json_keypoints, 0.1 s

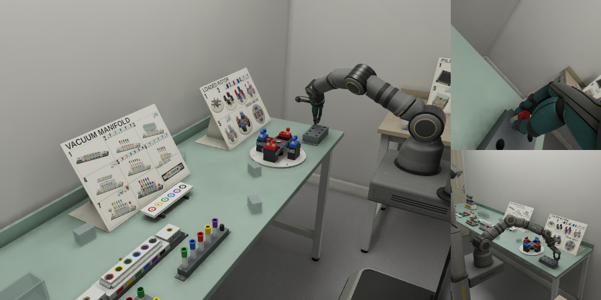R 535 -313 862, 0 0 -100, 1 -100 0, 7, tips 12 26 105, 20 46 106, 6 47 106. Base. Camera 2 1340 1523, 48 -76 -43, -85 -53 -1
{"arm": {"points": [535.1, -313.3, 982.2, 534.9, -299.8, 862.2, 535.1, -327.0, 862.2], "thumb": [12.3, 26.5, 105.1], "index": [20.2, 45.9, 106.5], "middle": [5.7, 46.6, 106.0]}, "base": [0.0, 0.0, 0.000]}

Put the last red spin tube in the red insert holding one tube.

{"arm": {"points": [535.2, -313.1, 985.9, 535.0, -303.2, 865.9, 535.1, -323.2, 865.9], "thumb": [13.5, 35.4, 102.2], "index": [19.5, 43.8, 104.8], "middle": [4.9, 46.2, 104.3]}, "base": [0.0, -0.2, 0.000]}
